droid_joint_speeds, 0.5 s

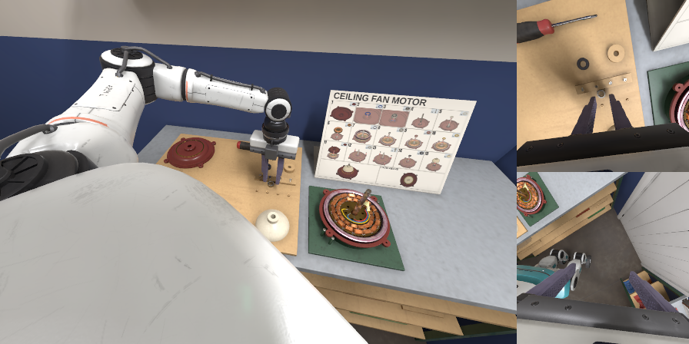R joints 18 132 13 105 -40 107 -159, 272 -379 430, 0 0 -100, 0 -100 0, 128. L joints 95 66 -109 105 89 -76 71, 433 354 56, 0 0 -100, 55 -84 0, 31. Torso joints 355. Base. Head 49 46. Camera 123 61 525, 45 53 -72, 76 -65 0

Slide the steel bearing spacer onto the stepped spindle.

[0.00, 0.00, 0.00, 0.00, 0.00, 0.00, 0.00, 0.00, -0.11, -0.01, -0.03, -0.03, -0.07, 0.11, 0.00, 0.76, 0.000, 0.000, 0.000, 0.000, 0.00, 0.00]
